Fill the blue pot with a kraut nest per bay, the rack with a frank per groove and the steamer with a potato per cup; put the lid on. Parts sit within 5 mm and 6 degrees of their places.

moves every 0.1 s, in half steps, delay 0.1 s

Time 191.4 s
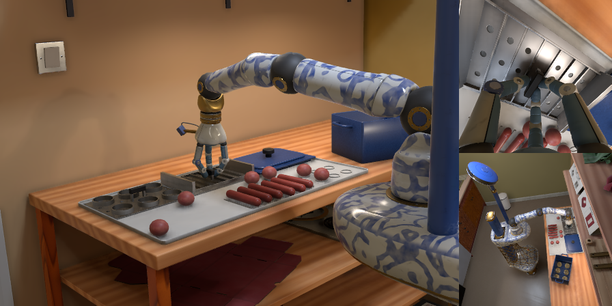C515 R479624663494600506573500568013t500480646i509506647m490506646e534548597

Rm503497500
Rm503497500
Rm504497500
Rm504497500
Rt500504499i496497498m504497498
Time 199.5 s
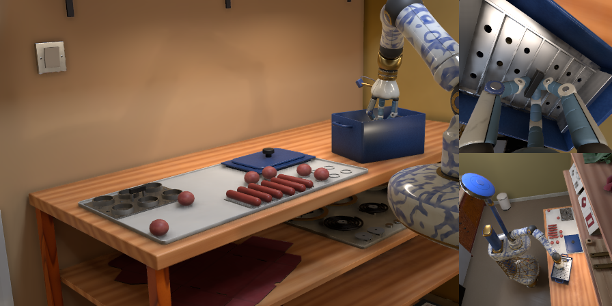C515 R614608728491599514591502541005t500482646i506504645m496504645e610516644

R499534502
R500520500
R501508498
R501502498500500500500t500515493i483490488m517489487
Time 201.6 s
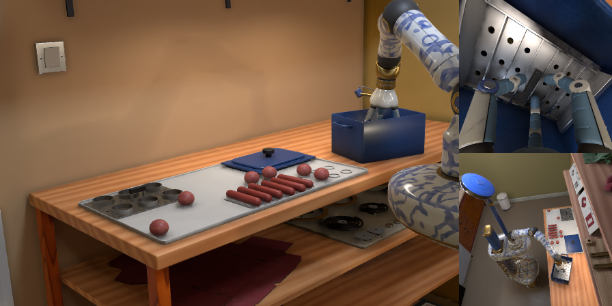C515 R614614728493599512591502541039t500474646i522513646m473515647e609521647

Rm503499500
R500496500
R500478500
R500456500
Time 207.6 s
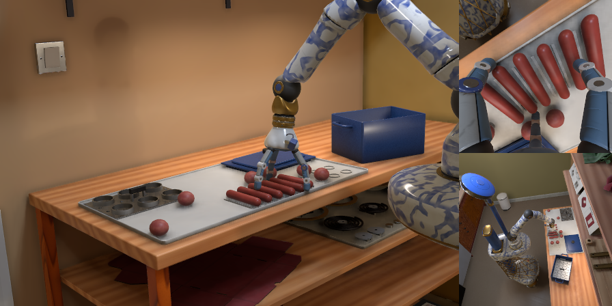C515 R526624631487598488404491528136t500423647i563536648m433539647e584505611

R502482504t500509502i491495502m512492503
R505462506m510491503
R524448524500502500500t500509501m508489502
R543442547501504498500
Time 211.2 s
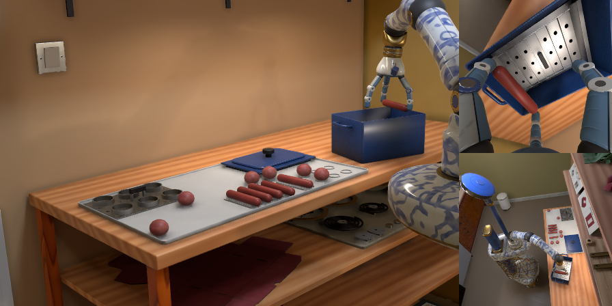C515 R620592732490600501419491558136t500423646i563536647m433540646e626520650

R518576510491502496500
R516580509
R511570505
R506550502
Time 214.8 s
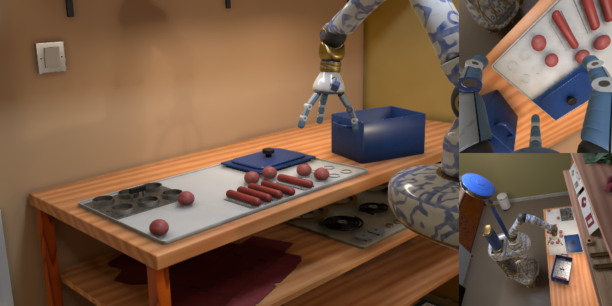C515 R560595668490599492410494544142t500412644i575544643m425544644e607494615

R428528425498494503500
R428528425499494502500
R430528426499494502500
R429528423498494503500
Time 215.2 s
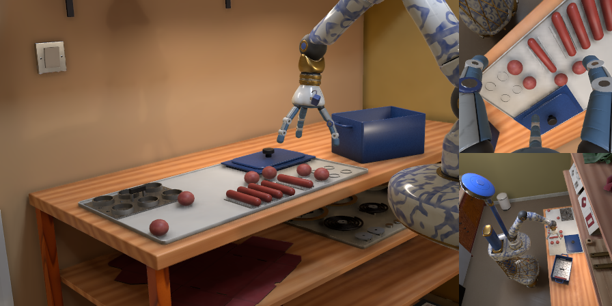C515 R546600653489599491409493540142t500412644i575544643m425544644e601494611

R430528426498494503500
R428528425500494503500
R431526427500494503500
R438524432499494502500
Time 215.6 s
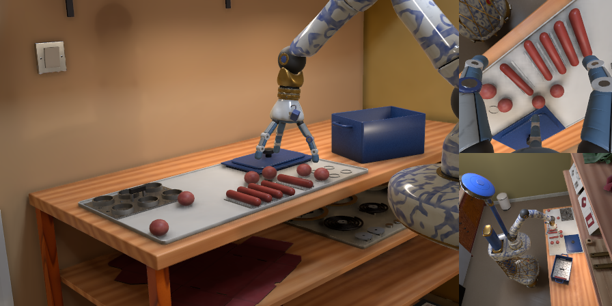C515 R528607635488599490407492535142t500412644i575544643m425544644e593498607

R452518447499496502500
R467512467
R484506484499498502500
hold
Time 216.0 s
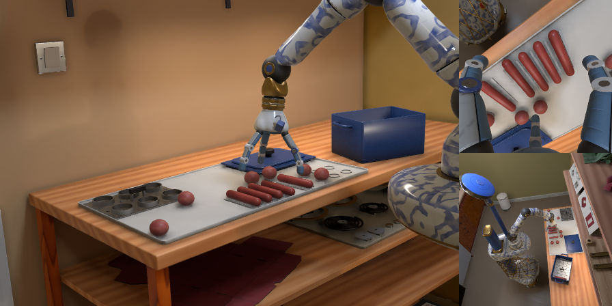C515 R519611624488599489406492533142t500412644i575544643m425544644e586501604

hold
hold
R500514500t500502501i499499501m502499501
R501530498t500505502i498499501m504498502
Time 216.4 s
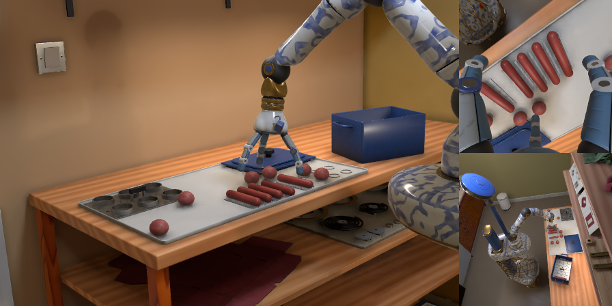C515 R519611624487599488406492533142t500412644i575543643m425544644e586501604

R503544500500498500500t500508504i494496503m509495504
R503550500t500503502i497499502m503498502
R503544500t500506501i494497502m503498501e481518503
R500528500t500501500i494497501m504498500
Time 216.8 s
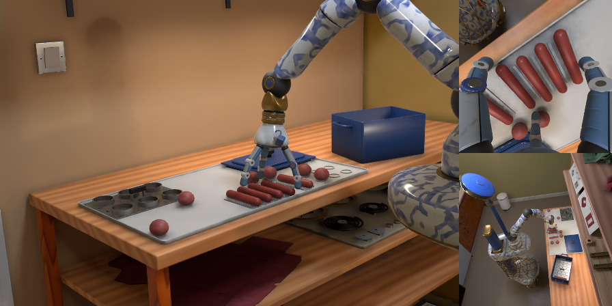C515 R519621624488599488405492532142t500419647i571541646m430540647e582505607

R500512500t500502500
Rt500502500i499499500m501499500
Rt500504501i497498502m503498502
Rt500507502i492495503m509494503
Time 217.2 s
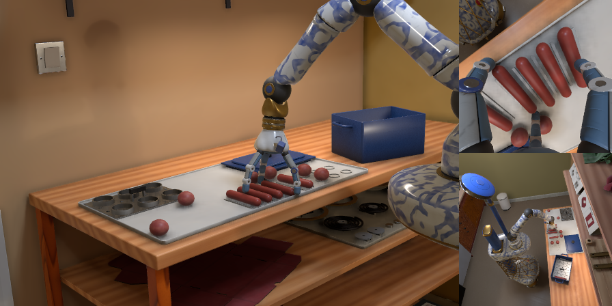C515 R519624624487599488406492532139t500421647i566538647m433539647e580507607

R500500500t500508502i488493503m513492504
Rt500508502
R500498500t500510502i493496501m511490503
R502480501
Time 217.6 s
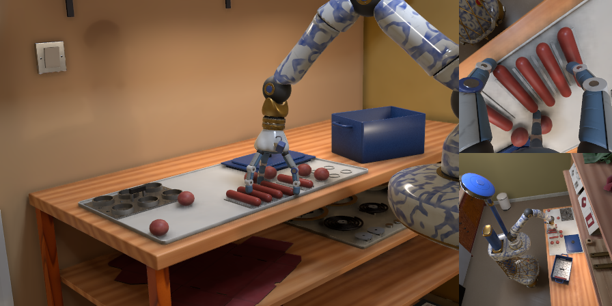C515 R519624624488599488406492532127t500423647i555532650m437540648e580507607

R507460507m509489502
R525446530502502501500t500507502i501501500m506490502
R547444552502504501500t500505501i505503499m503491501
R562450568500506500500t500504501i507504498m501493501
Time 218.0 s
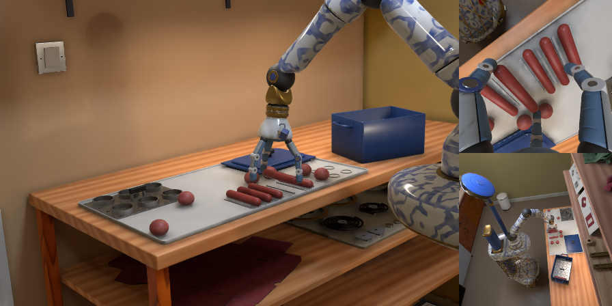C515 R523615629487599489406491533126t500423647i553531650m437540648e585503606

R571458577500506500500t500503500i507504498m500494500
R571466577500506500500t500502500i506503498m501496500
R571466579500506500500i504502499m501497501
R570466578502506501500t500502501i503502499
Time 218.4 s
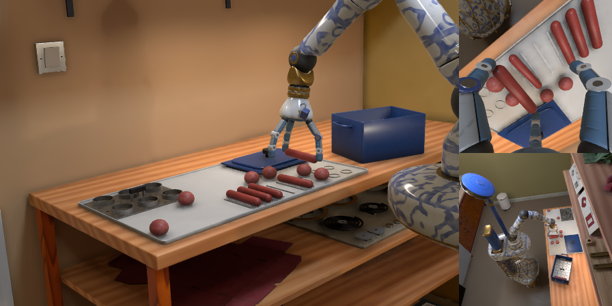C515 R538606645485598490408490537134t500423646i561535648m433539646e596496610

R571464577503508500500i502501499m502498501
R573464578501508498500t500501501m502498501
R570464578500506500500t500502500m503498501
R570466578502506501500t500504501i498499501m505496502
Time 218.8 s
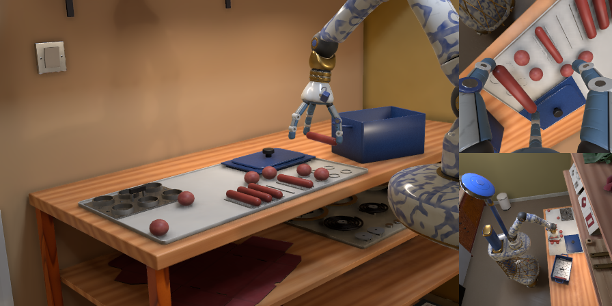C515 R554598662484598492410489542136t500422647i563536647m433539647e605494613

R571466579503506500500t500506501i495497501m508495502
R571470577503506500500
R571476579502506501500t500506501i496498501m507494502
R573482580500506500500t500505501i499500500m503494501
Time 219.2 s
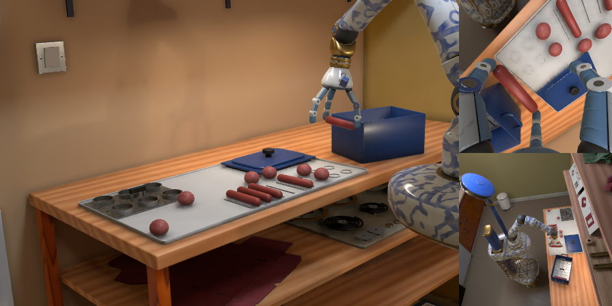C515 R570591680483598494412488545131t500423647i559534648m436540647e612494618

R575486582500508500500t500504501i502501500m502495501
R573492580502508501500t500503501i503502500m501495501
R573496580503506500500i504502500m501496501
R575500582503506500500i503501499
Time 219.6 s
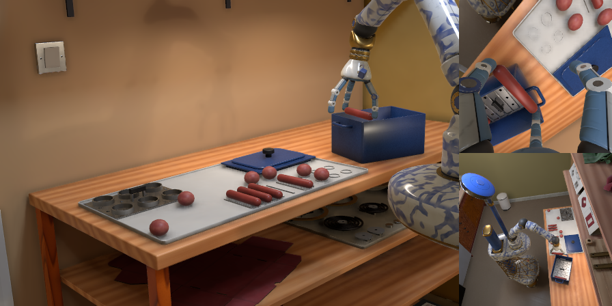C515 R586588698482598495414487550133t500423647i561535648m434539647e616498627

R575500582502506501500t500502500i502501499m501497500
R575498582502508501500m502498500e519544553
R573500580502508501500
R570500578503506502500t500502501m502498501
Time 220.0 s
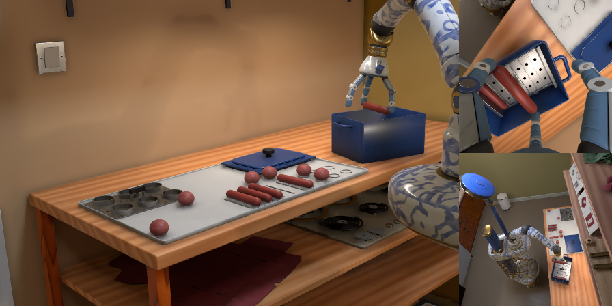C515 R603588716481598496417486554136t500423646i563536647m433539646e621507639

R568500574503506502500
R551500556
R532500537503504500500
R515498518
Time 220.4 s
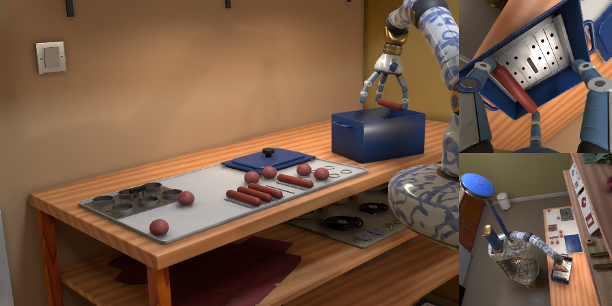C515 R616588730480598497419485557136t500423647i563536647m433539646e628520650

Ri499500500m503497501
Rm504497501
hold
R500502500m502497501
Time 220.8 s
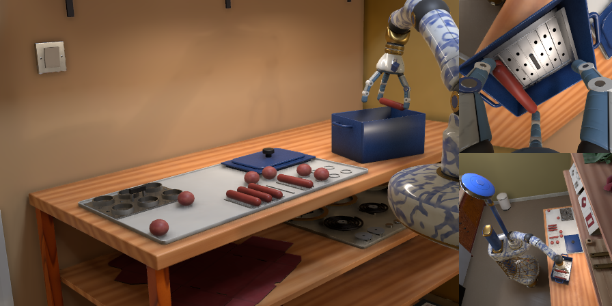C515 R617588732480598499420484558135t500422646i562536647m434539646e629522652

R502516501497500498500i501500500
R502536501492500497500m501498501
R500560503491500496500
R502578501492500497500
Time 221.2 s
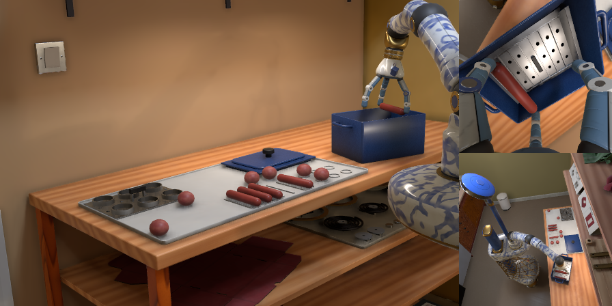C515 R617594732481598495420488558136t500423647i563536647m434539646e629525653

R500580500m503497501
R500570500498500499500i499499500m504496501
R501550498t500503501
R500530500m503498501
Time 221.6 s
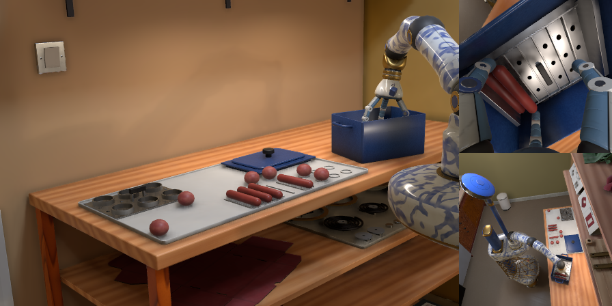C515 R617609732482598491420491559135t500422646i563536647m434539646e628533657

R498514499t500501500i500501500m500499500
Rt500499500i501501500m499500500
Ri502502500m498501500
Rt500498500i503502500m498501500
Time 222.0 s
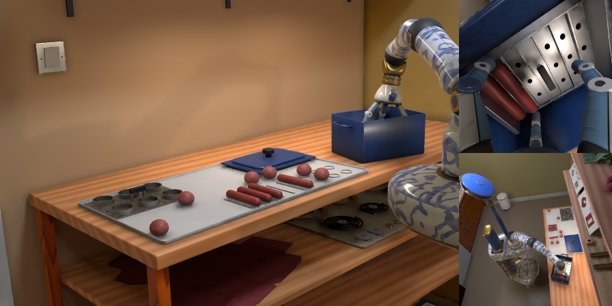C515 R617613732483598492420491559136t500421646i563536647m434540646e628534658

Rt500497500i503502500m497501500
Rt500494499i507504499m495502499
Rt500496500
Ri505502499m498501500
Rt500501500
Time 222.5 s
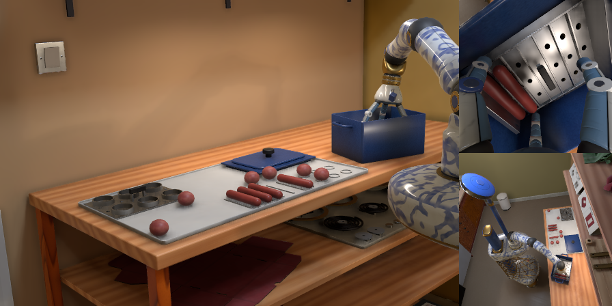C515 R617613732483598492420491559142t500416646i570541646m428542645e628534658

R500496500i501500500
R500480500
R500460500
R500434500
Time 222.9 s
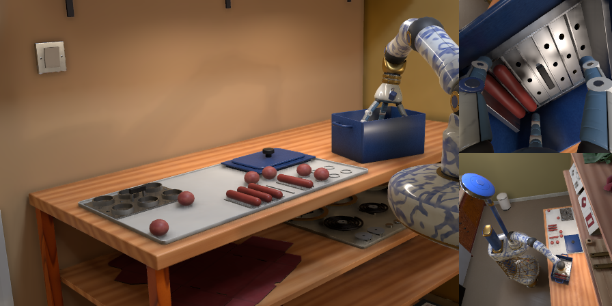C515 R617611732483598492420491559142t500417646i573542646m428542646e628534657

R497410498t500498499i501501499m499500499
R489404488t500496498i503502498m496501498
R477408477500498500500t500496498
R458440456500496500500i502502498
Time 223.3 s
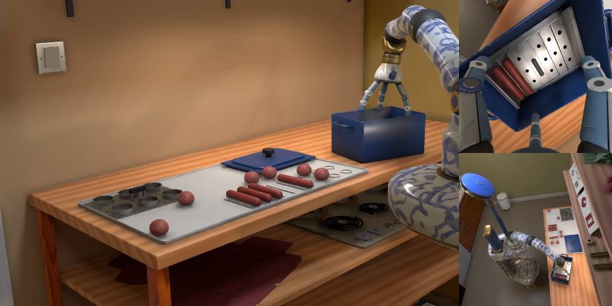C515 R616593731483598492420491559142t500415645i573542645m427542645e628527655

R438472435500494500500i501501499m499501499
R429494423500494500500
R429502423498494499500e461440441
R429506423498494499500
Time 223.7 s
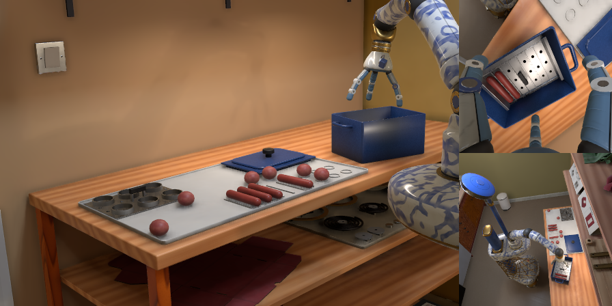C515 R604586718483598492417490556142t500412644i575544644m424544644e622511643

R428506425500494500500
R429504423500494500500
R429504423498494499500
R426506424498492499500
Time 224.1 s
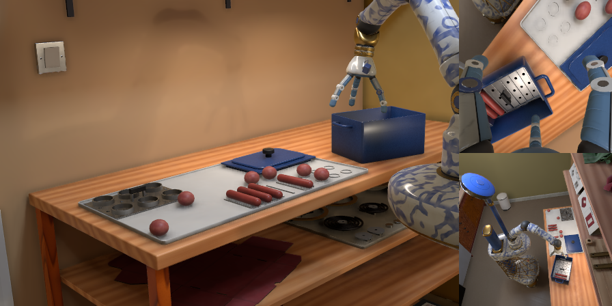C515 R590587703484598492415490552142t500412644i575544644m424544643e615501631

R428508425499492502500
R430510426499494502500
R430514426500494500500
R430518426500494500500
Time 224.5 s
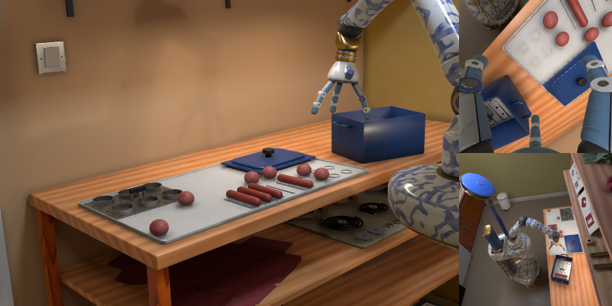C515 R572589684485598491412491547142t500412644i575544644m424544643e611496622

R430520426500494500500
R430522426500494500500
R431524427500494500500
R431526425497494500500
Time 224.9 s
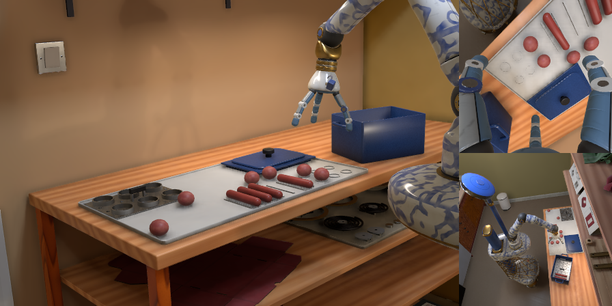C515 R556594668486599491410491543142t500412644i575544644m424544643e606494615

R430526426499494502500
R430526426500494500500
R431524425500494500500
R430526426500494500500
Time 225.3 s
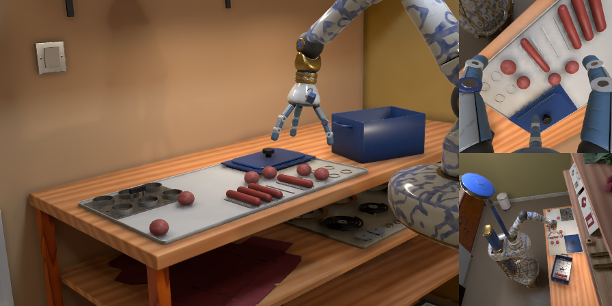C515 R540599651486599489408492539142t500412644i575544644m424544643e599495611

R431526427499494502500
R431526427499494502500
R431526427500494500500
R433524429502494501500
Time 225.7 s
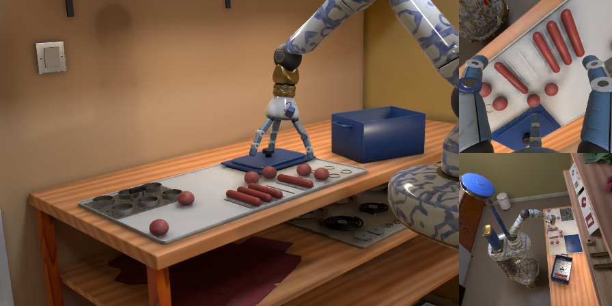C515 R525605635487599489407492535142t500412644i575544644m424544643e591499607

R438522435500494503500
R454516451499494502500
R470512469
R486506485
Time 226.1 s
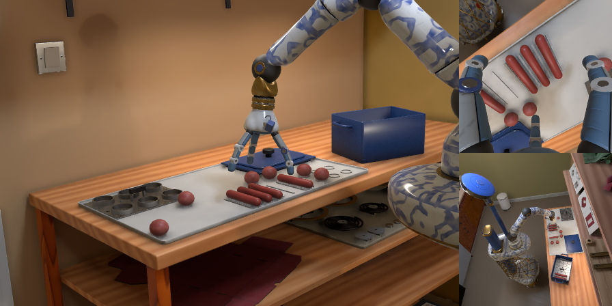C515 R512610621488599488405492531142t500412644i575544644m424544643e582504603

hold
hold
hold
R501514498
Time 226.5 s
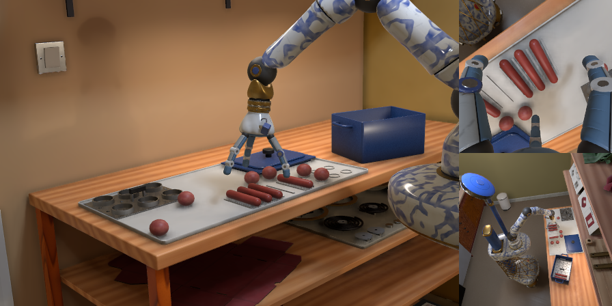C515 R510611619487598488405492530142t500412644i575544644m424544643e581504603

R503530500500498500500
R502544501e482520502
R502552501500498500500t500506503i498498502m502499502
R501544498t500508503i493496503m507496503
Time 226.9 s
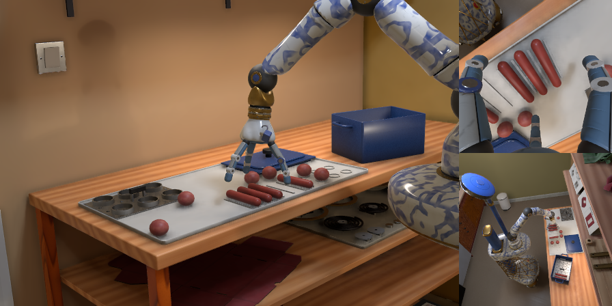C515 R510617619487598488405492530142t500412644i575544644m424544643e578507603

R500528500i490494503m510494503
R502514501i496498502m504497502
Rt500505500i496498500m504498500
Rt500498499i497498501m504498501
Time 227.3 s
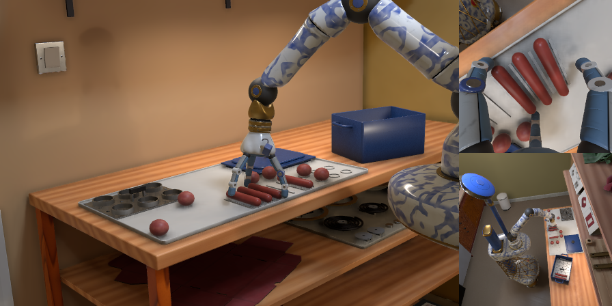C515 R510624619488598488405492529142t500420646i568539647m432539646e576510604

Rt500503502i490494502m511494502
Rt500507503i486492502m514491503
Rt500510504m511492503
R501496498t500512504i491495501m510490502
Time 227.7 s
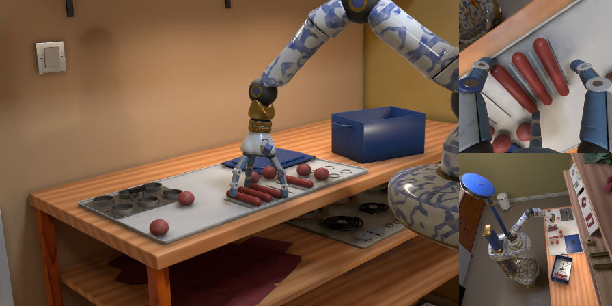C515 R510624619488598488405492529132t500420647i559534649m438538647e576510605

R502480501t500510502m508489501
R505464506t501507502i500500499m505490501
R523450526502502501500t501505501i504502499m502491501
R543446547502504501500t501504501i506504499m502492501
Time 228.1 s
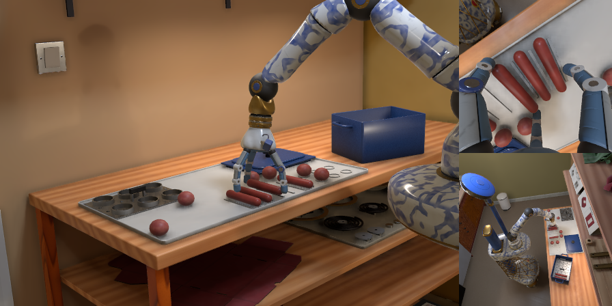C515 R511620620487598488405491529124t500421647i551529649m438539647e578508604

R558452563500506500500t501503501i506504499m502495501
R566464570500506500500i505503499m502496501
R568470574500506500500t500502501i504502499m502497501
R568470574501506498500i503502499
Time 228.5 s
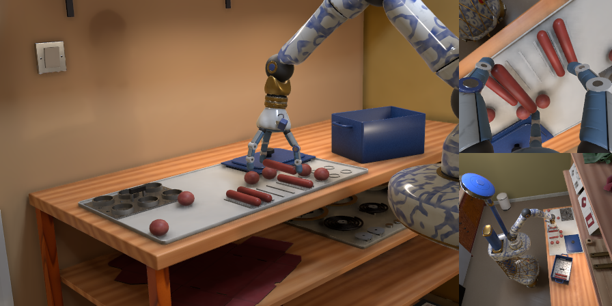C515 R522610632486598489406490533131t500420647i557533648m436537646e588500607

R566470573501506498500t500502500i503501499
R566470573502506501500
R569468575502508501500m502498501
R569470575501508498500i501501500
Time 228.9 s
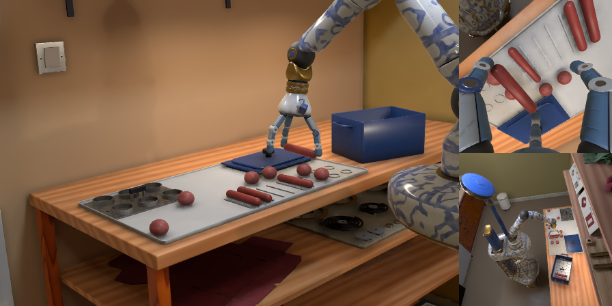C515 R535604647485598490407490536134t500419646i560535647m436538646e598496611

R566470576501506498500t500502501
R566470573502506501500
R569470573502506501500
R568470574500506500500
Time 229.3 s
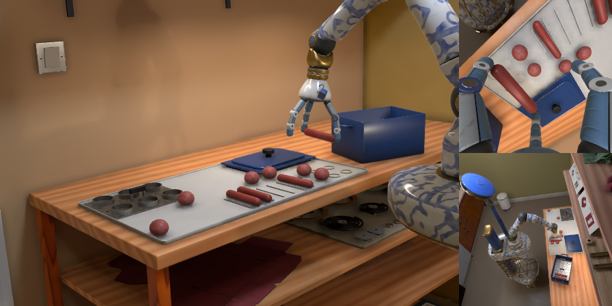C515 R552597665484598492410488542135t500419646i562536647m436538647e606494615

R566474576500508500500
R568478574503508500500t500504501i498499500m503496500
R569482575503506500500t500505502i497498501
R569486575502506501500t501504501m503496501
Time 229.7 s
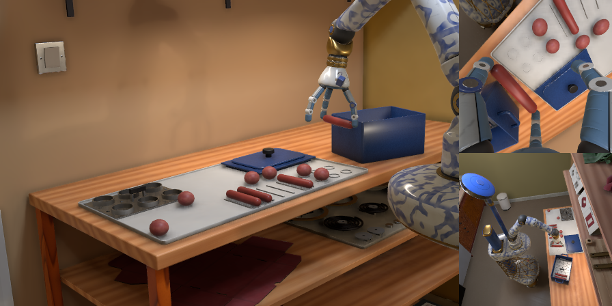C515 R568591682483598494412488546135t500419646i562536647m436538646e611495620

R571492577502506501500i499499500m503496501
R571496577502506501500t500502500i501500500
R568498577502508501500i501501500m503497501e512528542
R569498575502508501500
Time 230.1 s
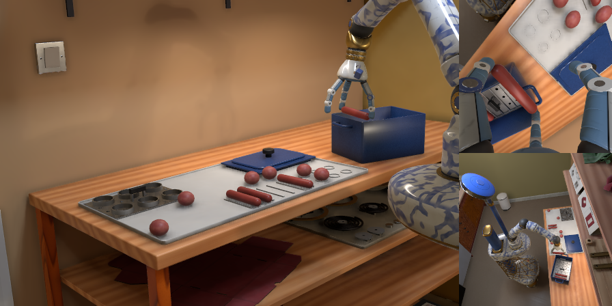C515 R583589699481598495415486550133t500420646i559534647m436538646e616500629

R569498575503506500500t500502501i501501500
R571500577503506500500
R568500574502506501500
R561500567502506501500
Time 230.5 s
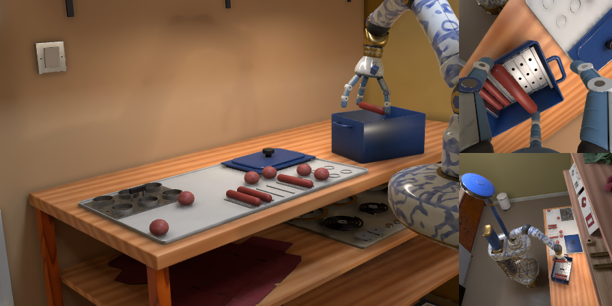C515 R599588716481598497417486554134t500419646i561535647m436538646e620508640

R547500552502506501500
R530500533
R514498515
R504500505
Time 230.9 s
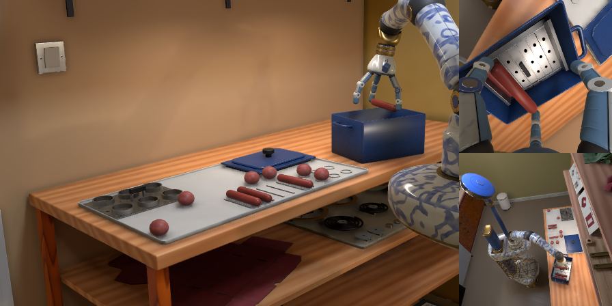C515 R610588728480598497420485557135t500419646i561535647m436538646e625518649

hold
hold
R499514502498502499500
R498536503495502497500
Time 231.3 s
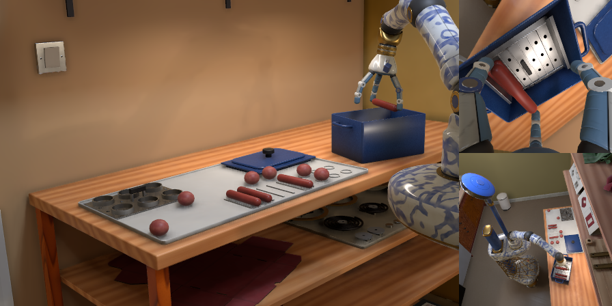C515 R610588728480598498420485557135t500419646i561535647m436538646e626518649

R499562504492502494500
R499578504491502496500
R499580502494502498500
R500570500
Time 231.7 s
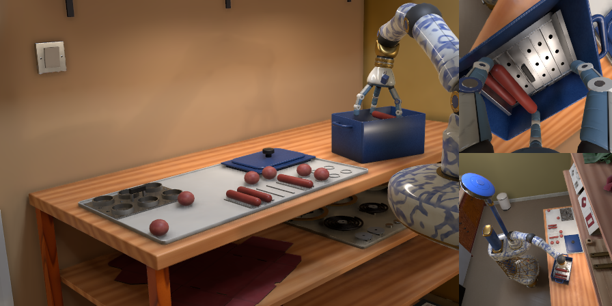C515 R610601729482598492420490560135t500419646i561535647m436538646e625527654

R501550498
R501530498t500502501m502498501
R500512500t500501500m501499500
R498504499t500499500m499500500
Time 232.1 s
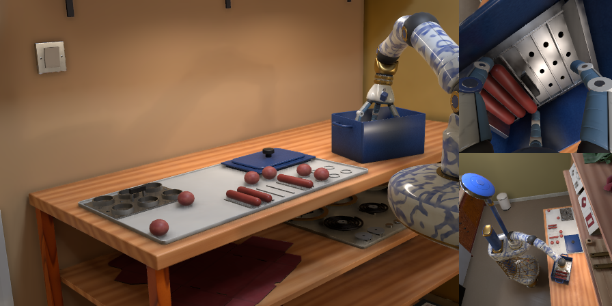C515 R610613729482598492421491560135t500419646i561535647m436538646e624531656

R498500499t500498500i501501500m499501500
Rt500498500i502501500m498501500
Rt500497500i506503500m495502500
Rt500496499i509505499m493504500
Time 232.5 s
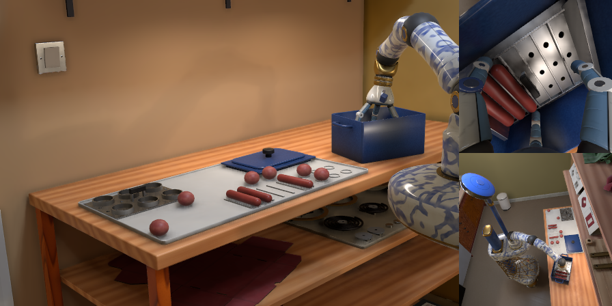C515 R610613729483598492421491560138t500417646i562536647m434539646e624531656

Rt500499500i508505499m495503500
R500494500t500501500i505503499m498501500
R500478500t500502500m499500500
R500456500
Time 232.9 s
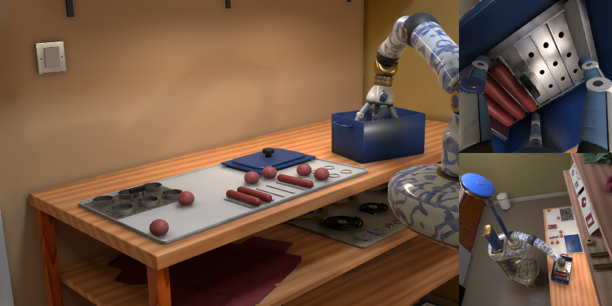C515 R610613729483598492421491560142t500415646i572542646m428542646e624531656

R498430499
R493414495500498500500t500498499i502501499m498501499
R477422474503490500500t500496498i504502498m496503497
R457444453505482496500i503502497
